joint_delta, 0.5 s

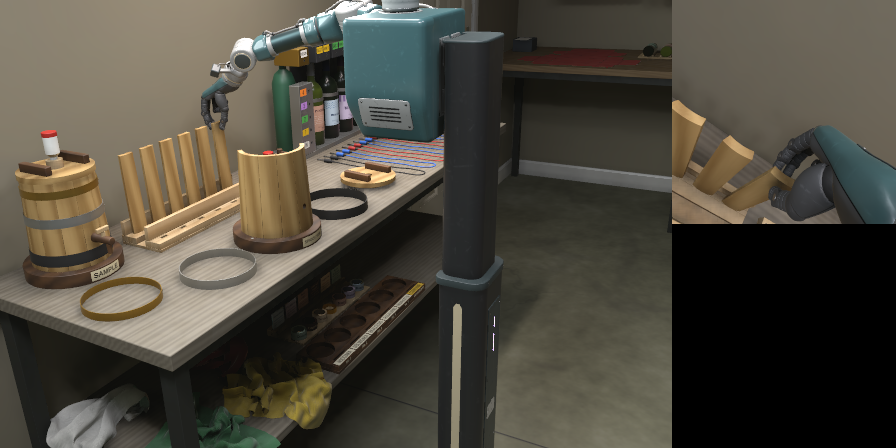R joints 95 38 -114 61 84 -39 32, 748 -265 217, 2 1 -100, 100 -2 2, 17, tips 15 30 125, 24 61 125, 6 62 125, -10 40 66, -22 39 60. Torso joints 841. Base. Camera -526 1222 676, 48 -79 -37, -86 -50 -4

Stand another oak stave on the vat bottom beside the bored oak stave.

R488498500496493510505483t499505499i499494500m500494499r500500499l500500500 B500500500
